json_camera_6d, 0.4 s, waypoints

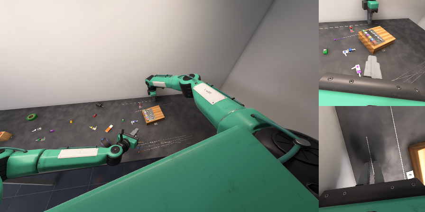R -48 -65 978, 7 61 79, 16 77 -62, 11. L -147 159 685, 31 -36 88, 93 28 -22, 0. Base. Head -22 51. Camera 750, 0 -62 -78
{"right": {"position": [-0.048, -0.065, 0.978], "rotation": [0.984, -0.171, 0.040, 0.159, 0.771, -0.617], "gripper": 0.011}, "left": {"position": [-0.147, 0.159, 0.685], "rotation": [0.167, -0.892, -0.420, 0.935, 0.279, -0.220], "gripper": 0.000}, "base": [0.000, 0.000, 0.000], "head": [-0.386, 0.898]}

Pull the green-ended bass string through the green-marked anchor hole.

{"right": {"position": [-0.048, -0.056, 0.987], "rotation": [0.984, -0.171, 0.040, 0.159, 0.772, -0.616], "gripper": 0.011}, "left": {"position": [-0.147, 0.159, 0.685], "rotation": [0.167, -0.892, -0.421, 0.935, 0.279, -0.220], "gripper": 0.000}, "base": [0.000, 0.000, 0.000], "head": [-0.386, 0.897]}
